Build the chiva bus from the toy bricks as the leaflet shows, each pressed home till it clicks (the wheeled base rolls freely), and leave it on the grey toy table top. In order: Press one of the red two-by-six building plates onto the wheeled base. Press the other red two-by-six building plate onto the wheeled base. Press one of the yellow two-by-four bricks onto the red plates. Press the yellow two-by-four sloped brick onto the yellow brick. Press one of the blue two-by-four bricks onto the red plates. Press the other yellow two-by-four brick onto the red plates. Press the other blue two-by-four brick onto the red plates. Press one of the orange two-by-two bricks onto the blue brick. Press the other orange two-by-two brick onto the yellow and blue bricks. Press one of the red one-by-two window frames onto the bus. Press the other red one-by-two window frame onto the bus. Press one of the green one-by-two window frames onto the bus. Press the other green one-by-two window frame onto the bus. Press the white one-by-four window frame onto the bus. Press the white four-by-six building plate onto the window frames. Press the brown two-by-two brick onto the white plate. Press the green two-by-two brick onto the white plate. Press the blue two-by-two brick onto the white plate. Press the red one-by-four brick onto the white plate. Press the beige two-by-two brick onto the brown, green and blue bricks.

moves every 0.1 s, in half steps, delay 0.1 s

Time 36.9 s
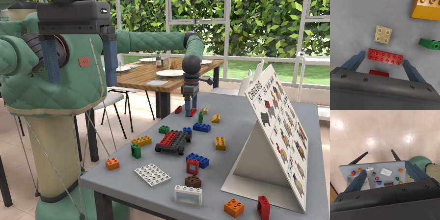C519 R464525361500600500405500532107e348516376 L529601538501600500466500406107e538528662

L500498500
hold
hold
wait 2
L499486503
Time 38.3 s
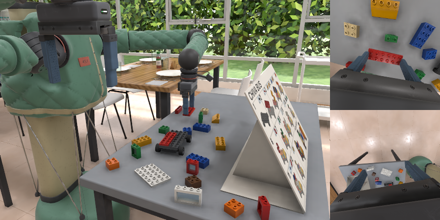C519 R464525361500600500405500532107e348516376 L524592513500600500467500406088e542524640

L474478391
L472480388
L473482385
L473486385
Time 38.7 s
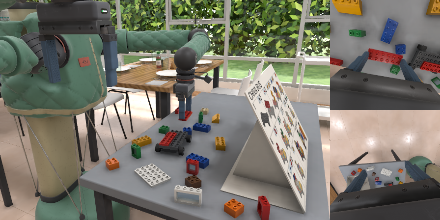C519 R464525361500600500405500532107e348516376 L518588490500600500467500406088e543523617

L472488388499498498500e479500374
L473492390e473502376
L474494393e469506382
L477500405498500501500e468508394
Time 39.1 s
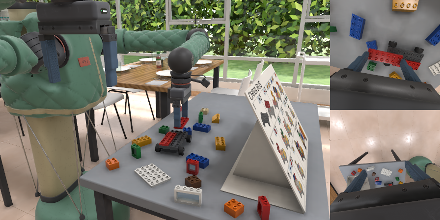C519 R464525361500600500405500532107e348515376 L513586466500600500468501405088e539522592

L480498421e471508415
L486502443
L488500459
L494500481
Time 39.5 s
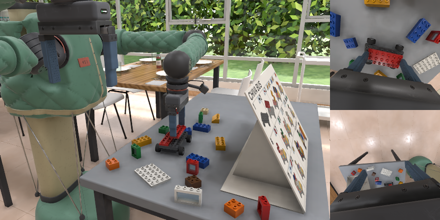C519 R464525361500600500405500532107e348516376 L509587450500600500468500405088e534523576

hold
hold
hold
hold
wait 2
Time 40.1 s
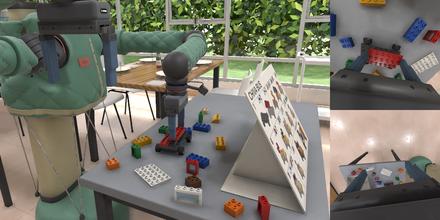C519 R464525361500600500405500532107e348516376 L509587448500600500468500405088e533523573

L500504500
L500510500
L498514501
L498514501
L499510503
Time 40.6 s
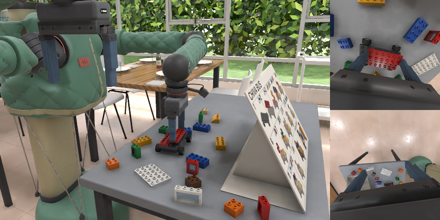C519 R464525361500600500405500532107e348516376 L509590448500600500468500405088e533524573

L499506503
L497504503
L496502502
L496500502
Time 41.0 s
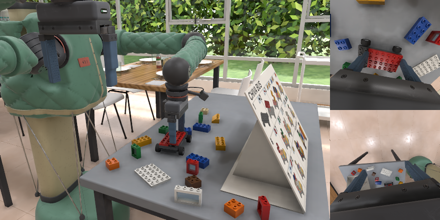C519 R464525361500600500405500532107e348516376 L509592448500600500468500405088e533525573

L496500502
L497510503
L499520503
L499528503
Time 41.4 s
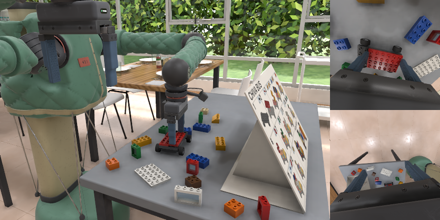C519 R464525361500600500405500532107e348516376 L509592448500600500467500405088e533526572

L499536503
L499536503
L500530504
L500522504
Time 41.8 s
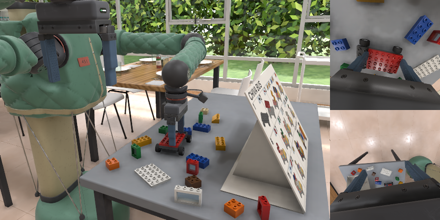C519 R464525362500600500405500532107e348515376 L509594448501600499467500405088e532527572

L500514504
L500506504
L500498504
L500496504
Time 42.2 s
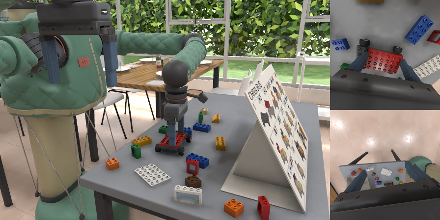C519 R464525361500600500405500532107e348516376 L509594448500600500467500405088e532526572

hold
hold
hold
hold
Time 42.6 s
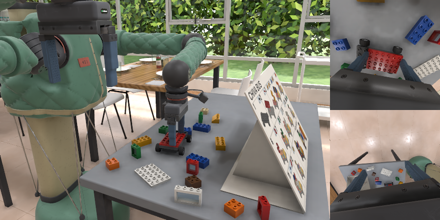C519 R464525361500600500405500532107e348516376 L509594448500600500468500405088e533526572

L496496502500500500511
hold
hold
hold
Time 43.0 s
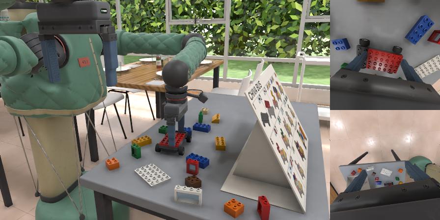C519 R464525361500600500405500532107e348516376 L508594448500600500468500405099e533526572

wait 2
L499492503
L499486503
L499478503
L495476504500502500476
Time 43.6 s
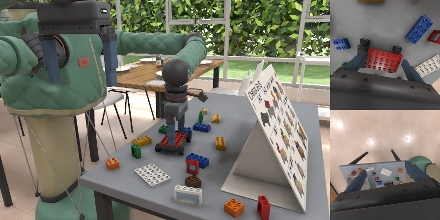C519 R464525361500600500405500532107e348516376 L509592448500600500468500405099e533526572

L480478509500510500500
L461484515500520500500
L447488519500526500500
L442492522500530500500
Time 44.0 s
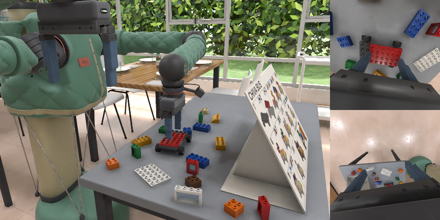C519 R464525361500600500405500532107e348516376 L505589449500600500461500408075e533524573

L438496523500532500500
L434502525500536500500
L434508525500536500500
L436512524500534500500
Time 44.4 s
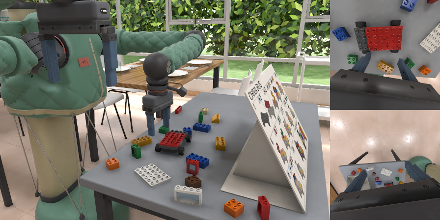C519 R464525361500600500405500532107e348516376 L492588454500600500441500419075e533523574

L444514521500530500500
L453514517500526500500
L464512514500520500500
L476508511500514500500
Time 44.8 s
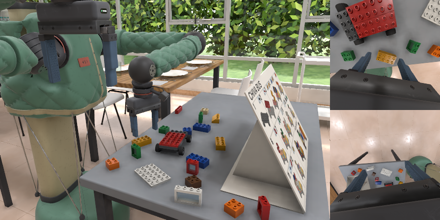C519 R464525361500600500405500532107e348516376 L481592458500600500424500434075e533525573

L486504508
hold
hold
hold
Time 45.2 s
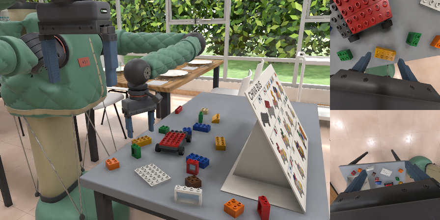C519 R464525361500600500405500532107e348516376 L478593459500600500421500439075e532526572

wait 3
L498500501
L498506501
L499512503500502500500
L501514502
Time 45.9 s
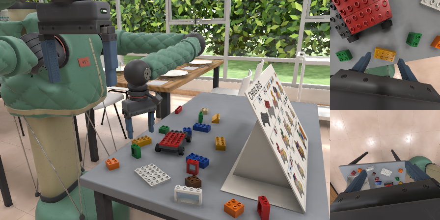C519 R464525361500600500405500532107e348516376 L477594459500600500421500439075e532526572

L501514502
L499512503
L499506503
L498502501
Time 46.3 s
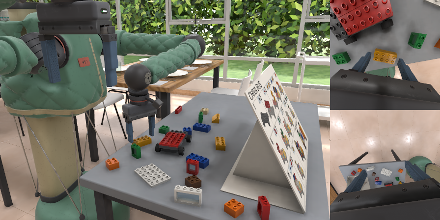C519 R464525361500600500405500532107e348516376 L478598459500600500420500440075e532528572

hold
L499498503500500500470
hold
hold
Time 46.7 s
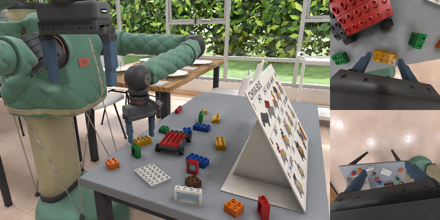C519 R464525361500600500405500532107e348516376 L478598459500600500420500440071e532528572

hold
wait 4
L498486501
L499474503500498500500
L503472503500488500500
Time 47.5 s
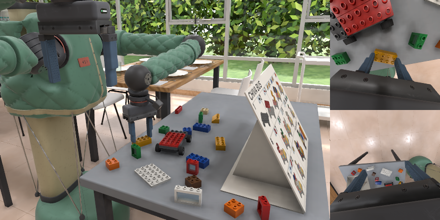C519 R464525361500600500405500532107e348516376 L478598459500600500420500440056e532528572

L509480505500478500500
L511484504500470500500
L513484505500468500500
L513482505500464500500
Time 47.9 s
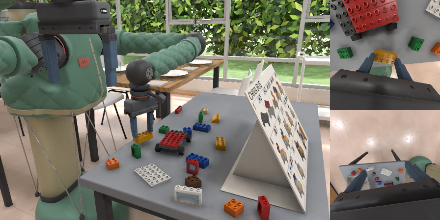C519 R464525361500600500405500532107e348516376 L479593459500600500429500430056e533526573

L515482504500464500500
L515480504500462500500
L518480505498462501500
L516482506497462499500
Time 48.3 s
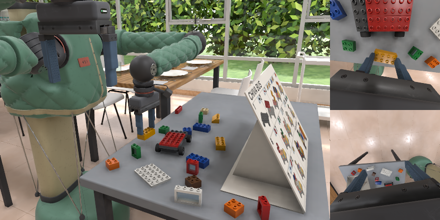C519 R464525361500600500405500532107e348516376 L483590460500600501450500414056e533524575

L516482506499462498500
L515482504500462500500
L515480504500462500500
L516482506500460500500
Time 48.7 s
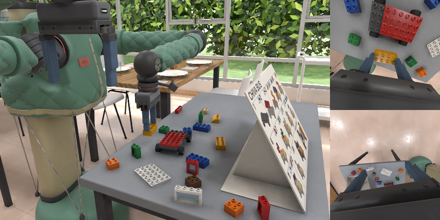C519 R464525361500600500405500532107e348516376 L486587460500600500475500403056e534523577

L516482506500462500500
L518484505500462500500
L519486504500462500500
L519488504500462500500
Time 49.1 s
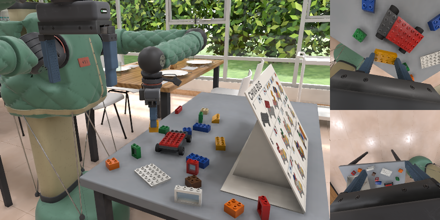C519 R464525361500600500405500532107e348516376 L490584461500600500503500400056e535521579

L520492506500462500500
L520494506500462500500
L520496506500462500500
L520498506499462498500
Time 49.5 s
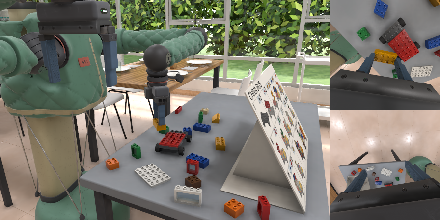C519 R464525361500600500405500532107e348516376 L494583462500600500531500405056e536520581

L522498505499462498500
L522498505498462501500
L523498507498462501500
L523500507500462500500
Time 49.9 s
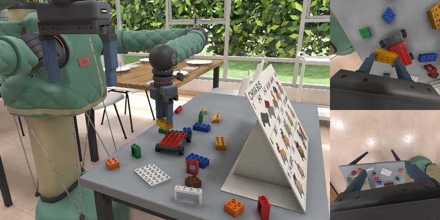C519 R464525361500600500405500532107e348516376 L499583462500600500555500417056e536520583

L520498506500462500500
L520498506500462500500
L520500506500462500500
L522500505500462500500
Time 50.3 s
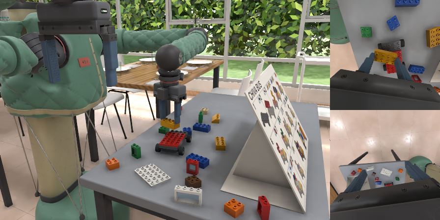C519 R464525361500600500405500532107e348516376 L504583463500600500576500435056e537520586

L522500505500462500500
L518500507499468498500
L516500506499472498500
L511500504500478500500
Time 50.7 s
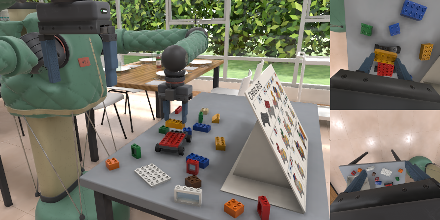C519 R464525361500600500405500532107e348516376 L508584464500600500590500457056e538520587

L508498503500486500500
L503498503500492500500
hold
hold
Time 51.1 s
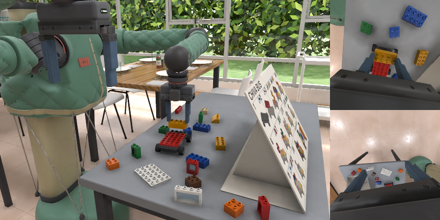C519 R464525361500600500405500532107e348516376 L510584464500600500595500468056e538521588

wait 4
L497504503500502500500
L495510504
L497514503
L499514503
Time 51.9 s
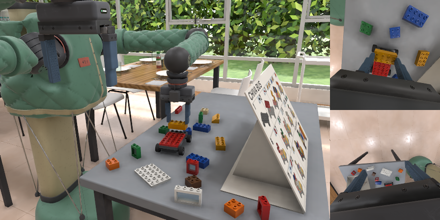C519 R464525361500600500405500532107e348516376 L510586465500600500595500467056e538521588

L499512503
L499506503
L498502501
hold
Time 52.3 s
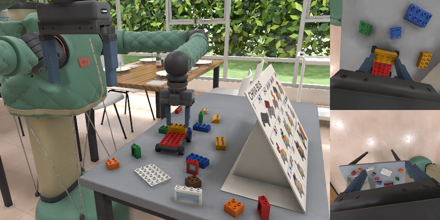C519 R464525361500600500405500532107e348516376 L510589465500600500595500467056e538523588

L498498501
L500498500
L500500500
L501500502
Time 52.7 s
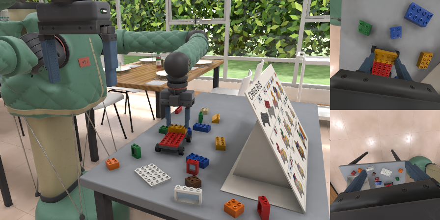C519 R464525361500600500405500532107e348516376 L510589464500600500595500467056e538523588

L501506502
L499514503
L499522503
L499528503
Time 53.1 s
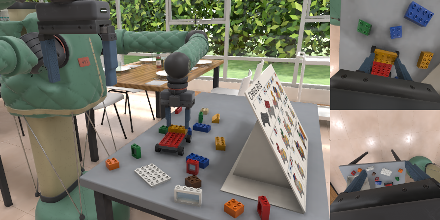C519 R464525361500600500405500532107e348516376 L510590464500600500594500467056e538524587

hold
hold
L500518504
L500512504
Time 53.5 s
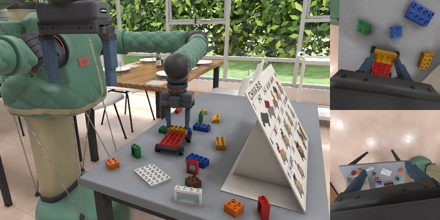C519 R464525361500600500405500532107e348515376 L510590464500600500594500467056e538524587

L500506504
L499500503
hold
hold
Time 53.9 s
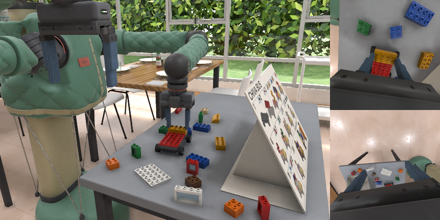C519 R464525361500600500405500532107e348516376 L510590464500600500595500467056e538524587

hold
hold
hold
hold
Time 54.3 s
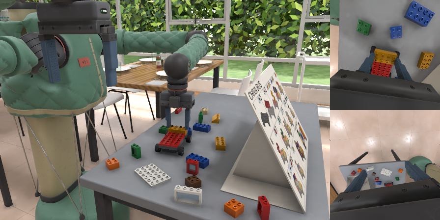C519 R464525361500600500405500532107e348516376 L510590464500600500594500467056e538524587

L499500503500500500511
hold
hold
L499496503
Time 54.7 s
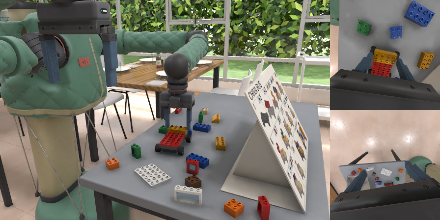C519 R464525361500600500405500532107e348516376 L510591464500600500594500467067e538524587

hold
hold
hold
L499492503
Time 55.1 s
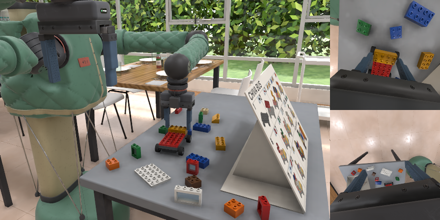C519 R464525361500600500405500532107e348516376 L510591464500600500594500467067e538524588

L499486503
L499478503
L500474504500498500515e498486495
Re504492500 L508476514500488500500
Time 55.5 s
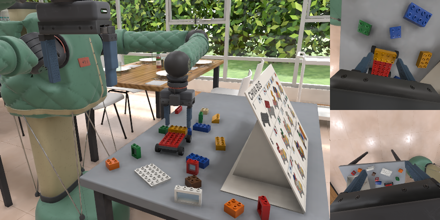C519 R464525361500600500405500532107e348516376 L510588464500600500595500467067e538523588

L520482524500478500500
L525486532500470500500
L528492538500466500500
L533492540500462500500
